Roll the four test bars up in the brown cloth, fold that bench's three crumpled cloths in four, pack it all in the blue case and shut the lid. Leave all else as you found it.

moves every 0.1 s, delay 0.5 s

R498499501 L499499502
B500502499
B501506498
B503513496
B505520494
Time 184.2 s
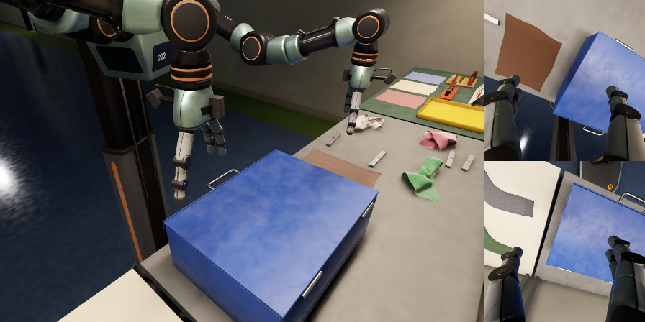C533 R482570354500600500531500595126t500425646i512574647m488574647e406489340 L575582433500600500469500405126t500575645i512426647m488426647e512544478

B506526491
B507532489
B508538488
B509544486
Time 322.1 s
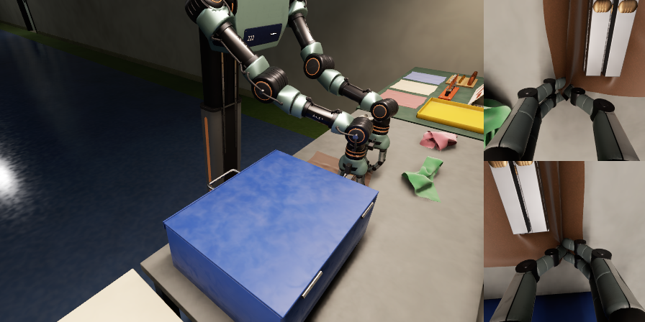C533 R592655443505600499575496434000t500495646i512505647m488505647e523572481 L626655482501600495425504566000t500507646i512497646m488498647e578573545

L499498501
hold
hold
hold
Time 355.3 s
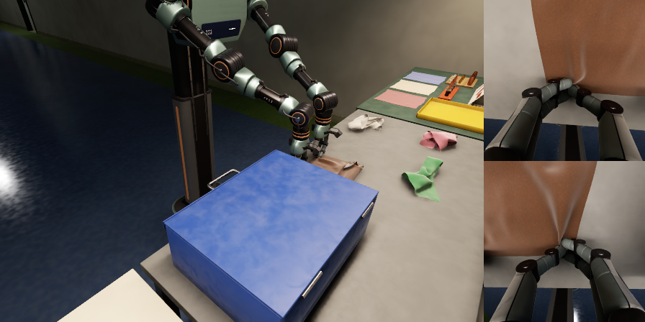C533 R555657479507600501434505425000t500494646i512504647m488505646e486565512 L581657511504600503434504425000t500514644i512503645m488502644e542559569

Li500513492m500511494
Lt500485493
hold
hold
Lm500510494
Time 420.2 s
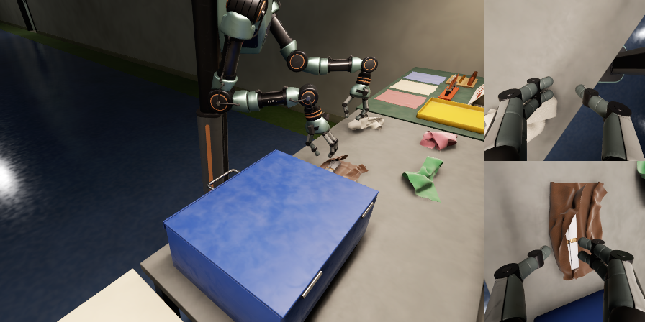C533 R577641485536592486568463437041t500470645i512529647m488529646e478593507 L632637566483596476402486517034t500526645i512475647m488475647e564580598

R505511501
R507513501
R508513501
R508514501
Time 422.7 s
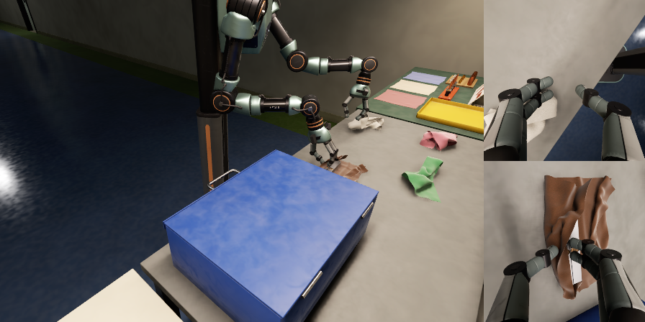C533 R582650485537592485568463437014t500483645i512514647m488514646e482594508 L632637566483596477402486517034t500526645i512475647m488475647e564580598

Rt500504500i500494500m500495500
Rt500504501i500494500m500495500
Rt500504500i500495500m500495500
Rt500505500m500495500
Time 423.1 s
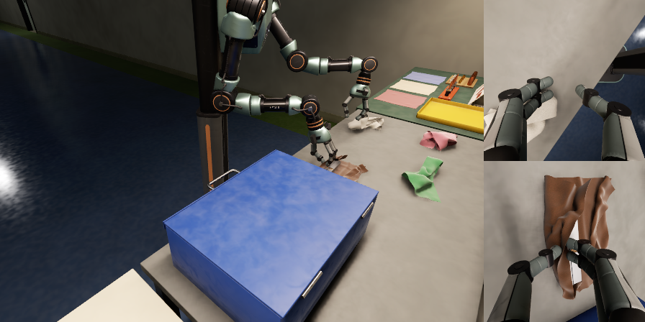C533 R582650485537592485568463437003t500488645i512508647m488509647e482594508 L632637566483596477402486517034t500526645i512475647m488475647e564580598

Rt500507500
Rt500511495i500490495m500493496
Rt500520489i500484491m500485492
Rt500526484i500478488m500479488
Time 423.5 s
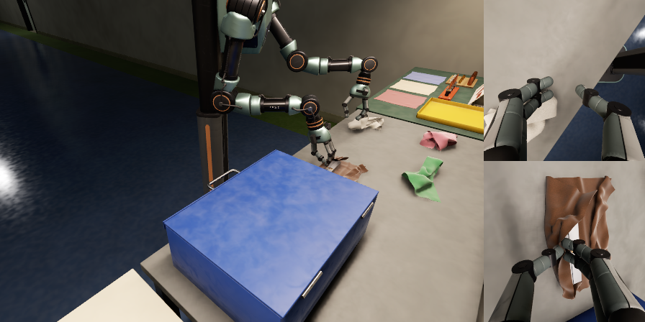C533 R582650485537592485568463437000t500491646i512504648m488504647e482594508 L632637566483596477402486517034t500526645i512475647m488475647e564580598

hold
hold
hold
R501495499504500504500
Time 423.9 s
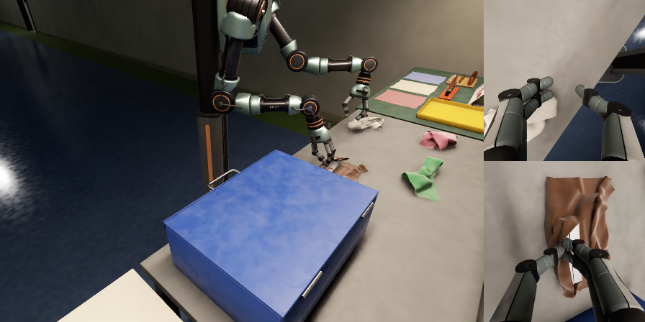C533 R582650486536592485568463437000t500492647i512503648m488503647e482594508 L632637566483596477402486517034t500526645i512475647m488475647e564580598

R502491498508500509500
R503488497510499511500
R503490497510499511500
R504491496510499511500
R504493495510499511500
R505497493510499511500
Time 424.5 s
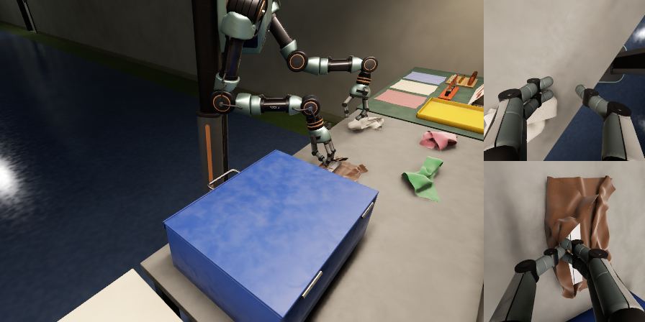C533 R582649485533594489569468435000t500493646i512502647m488502647e486596503 L632637566483596476402486517034t500526645i512475647m488475647e564580598

R507500491510499511500
R509502490511499512500
R509503491510499512500
R509505491510499511500
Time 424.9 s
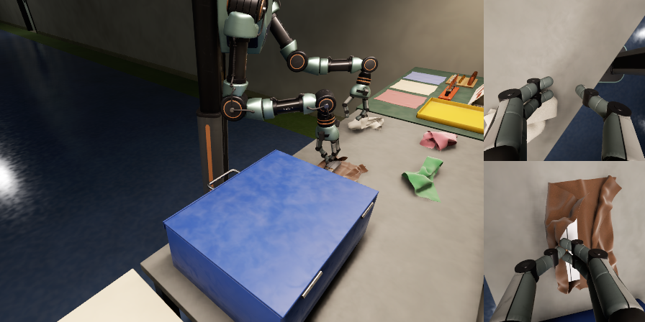C533 R584645484517598503574489433000t500493646i512501647m488502647e496597491 L632637566483596477402486517034t500526645i512475647m488475647e564580598

R508507491510499511500
R508509490510499511500
R509508491509499510500
R506505495505499506500
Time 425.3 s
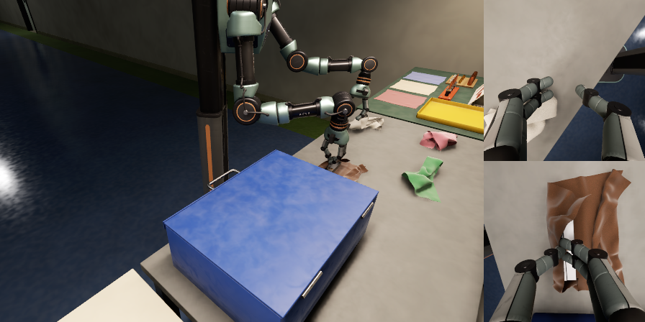C533 R587646481500598518575511435000t500494646i512501647m488502647e509594480 L632637566483596477402486517034t500526645i512475647m488475647e564580598

R502501498
hold
hold
hold
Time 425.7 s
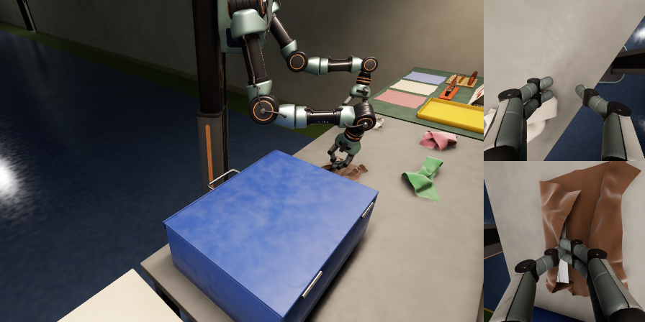C533 R590649477484594532572533439000t500494646i512500647m488501647e523590475 L632637566483596477402486517034t500526645i512475647m488475647e564580598

R501502499498500498500m500481490
R504505497497500496500t500517490i500488493m500487493
R505506496496500495500t500503496i500502497m500501497
R504506495496501495500t500492499i500512499m500511499
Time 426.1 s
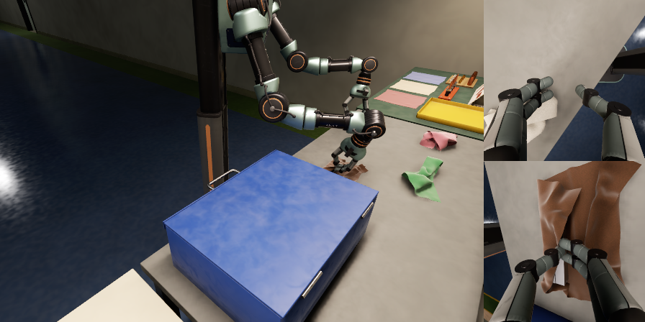C533 R591650476481592534571537440000t500494646i512500647m488501647e525589475 L632637566483596477402486517034t500526645i512475647m488475647e564581598

R504508495495501494500t500491500i500515500m500513500
R504507495493501492500t500490501i500514500m500513501
R504506497491501490500t500492502i500507501m500507501
R503504498491501490500t500496501i500502500m500502500
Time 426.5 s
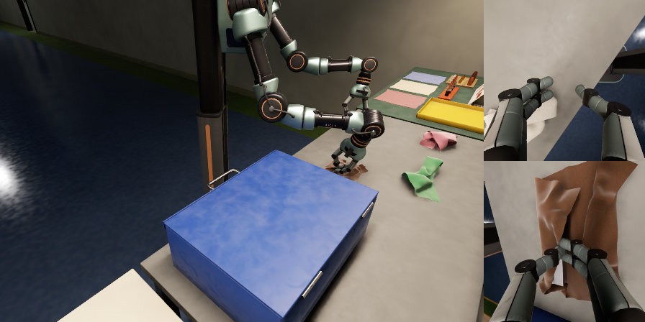C533 R593651475484594532572533439000t500493646i512500647m488502647e525590475 L632637566483596477402486517034t500526645i512475647m488475647e564580598

R501501499494500493500t500500501
Rt500506498i500497499m500496499
Rt500511496i500493498m500492498
Rt500512495i500491497m500491497
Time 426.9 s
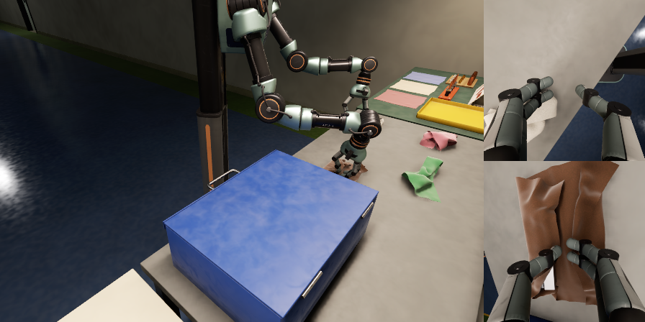C533 R595654472493597524574521436013t500485645i512515646m488514646e520592476 L632637566483596477402486517034t500526645i512475647m488475647e564580598

Rt500508497i500494498m500494498
Rt500502500i500498500m500498500
Rt500497502i500501501m500501501
Rt500495503i500503502m500503502
